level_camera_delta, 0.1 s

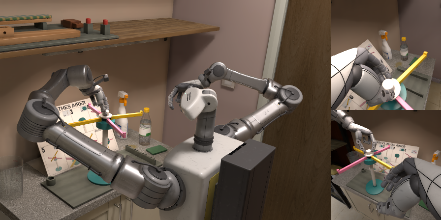R 95 557 1497, -30 81 -50, -86 0 51, 34, tips 15 26 134, 25 76 135, 7 76 136, -11 43 71. L -209 588 1476, 38 92 5, 14 0 -99, 22, tips 15 -31 134, 25 -68 135, 7 -69 135, -11 -46 60. Base. Camera 922, 3 36 93, 100 -8 0

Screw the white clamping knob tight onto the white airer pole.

R500500500500500500501t500499500i500500501m500500500r500500500 L500499501500499500501t500501500i500500500m500500500r500500500 B500500500
